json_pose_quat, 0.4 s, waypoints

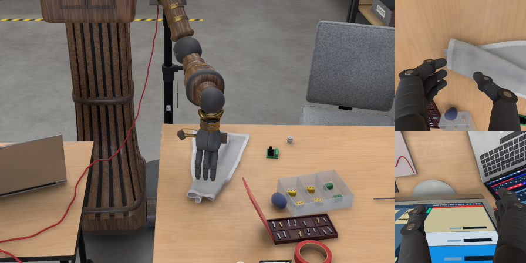R 660 -452 236, 0 0 -100, 0 100 0, 126, tips 0 -75 145, 23 74 147, 0 74 147, -23 74 147. L 637 389 90, 13 -3 -99, -97 19 -14, 48, tips 0 33 145, 23 -33 146, 0 -32 147, -23 -33 147. Camera 1901 248 1085, -83 7 -56, 7 100 3
{"right": {"position": [0.660, -0.452, 0.236], "rotation": [0.000, 0.000, -1.000, 0.000], "gripper": 0.126, "thumb": [0.000, -0.075, 0.145], "index": [0.023, 0.074, 0.147], "middle": [0.000, 0.074, 0.147], "ring": [-0.023, 0.074, 0.147]}, "left": {"position": [0.637, 0.389, 0.090], "rotation": [0.041, -0.635, 0.770, -0.055], "gripper": 0.048, "thumb": [0.000, 0.033, 0.145], "index": [0.023, -0.033, 0.146], "middle": [0.000, -0.032, 0.147], "ring": [-0.023, -0.033, 0.147]}}

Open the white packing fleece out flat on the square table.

{"right": {"position": [0.661, -0.452, 0.236]}, "left": {"position": [0.642, 0.390, 0.131], "rotation": [0.017, -0.804, 0.592, -0.042], "gripper": 0.060, "thumb": [0.000, 0.040, 0.144], "index": [0.023, -0.038, 0.146], "middle": [0.000, -0.038, 0.146], "ring": [-0.023, -0.038, 0.146]}}
